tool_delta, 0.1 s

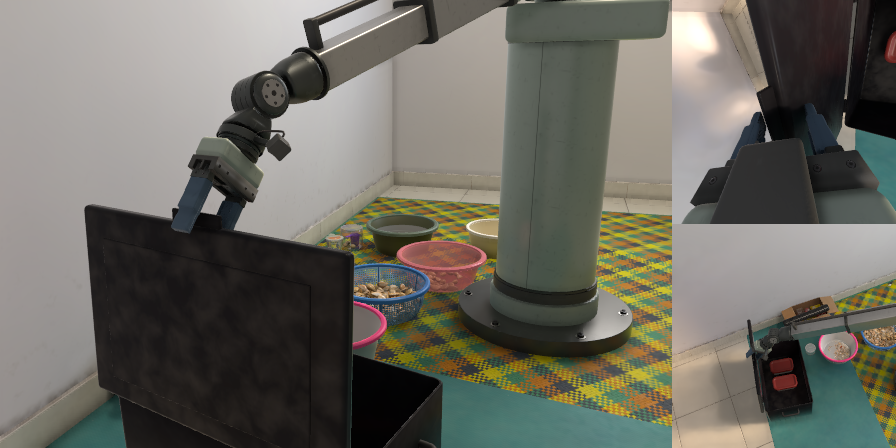R -188 226 754, -35 77 -54, 42 64 64, 56. Camera 766, -1 28 96, 100 3 0

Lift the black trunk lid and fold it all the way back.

R500473531500500500519
